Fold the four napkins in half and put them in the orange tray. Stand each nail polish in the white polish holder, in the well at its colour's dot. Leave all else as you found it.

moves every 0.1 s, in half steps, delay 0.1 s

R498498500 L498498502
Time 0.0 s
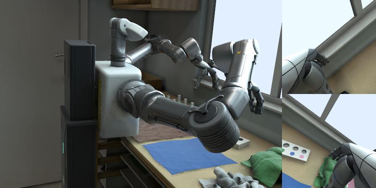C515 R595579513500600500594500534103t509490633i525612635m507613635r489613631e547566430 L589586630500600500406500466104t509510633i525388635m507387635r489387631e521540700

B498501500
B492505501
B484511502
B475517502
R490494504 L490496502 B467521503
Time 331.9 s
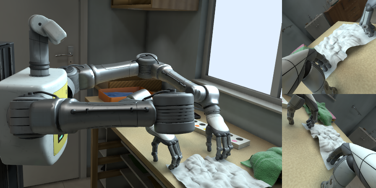C515 R526626500501600500582499442057t513514634i525588635m507588635r488588631e521557429 L576626522501600499466501594056t513485634i525412635m506414635r489412631e508557605

R466502544 L482504556t500501499
R468502544 L482504554m501500500
R468500546 L482502554
R468502546 L482502554
R470502546m500499500 L482504554t500500501m500502500
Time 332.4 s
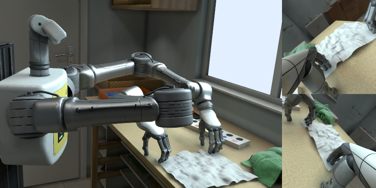C515 R517626512501600500582499442056t513515634i525588635m507587635r488588631e522558446 L572626537501600499466501594058t513486633i525412635m507412635r489412631e500557617

R470502544 L480504552
R472500544t500499500 L480502552m499502500
R474500544 L480504552m499502500
R474500544 L482504552
R476500542m499499501 L482504550
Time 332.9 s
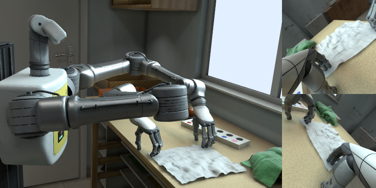C515 R511626523500600499582499442057t513514634i525588635m507587635r488588631e521559457 L568626549501600499466501594055t513483634i525412635m506412635r489412631e494558625

R478502540 L482502546t499504500
R480502540 L482502546t499505500
R480502538 L484502544
R480502538 L486502542
R482500534m501495499 L486502540
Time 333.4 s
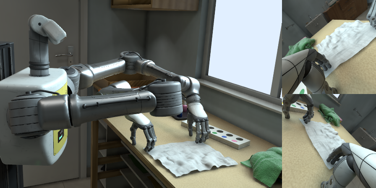C515 R506625534501600499582499442059t513514634i525588635m506591636r488588631e518559471 L564626561500600499466501594059t512487634i525412635m507412635r489412631e486558633

R482500532m501494499 L486502538
R484502530 L486502536
R486500530m500496500 L486502532
R488500528 L486502530t500500499
R490500524 L488502528
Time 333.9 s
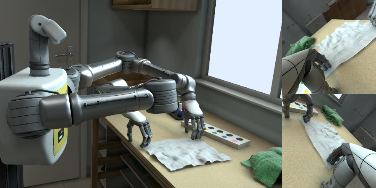C515 R502626542500600499582499442057t513514634i525588635m507587635r488588631e516560479 L561626570500600499466501594059t512487634i525412635m507412635r489412631e481558637

R490500522 L490502526
R492500516 L492502520t500499500m500503500
Rm499498500
Lt500499501
hold
